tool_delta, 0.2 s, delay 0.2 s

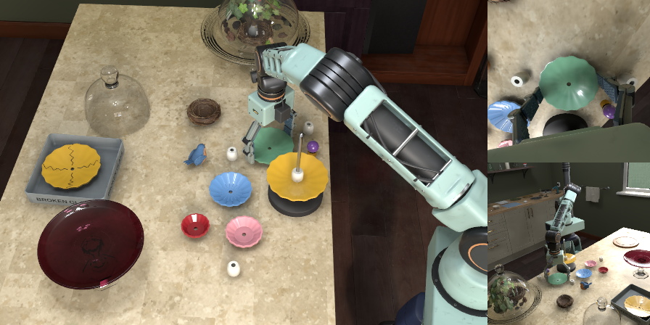R 60 1126 1002, 0 100 0, 76 -1 64, 116. Base. Camera 1143, 0 77 64, 100 0 0

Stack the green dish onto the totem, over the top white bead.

R500500493500500500496
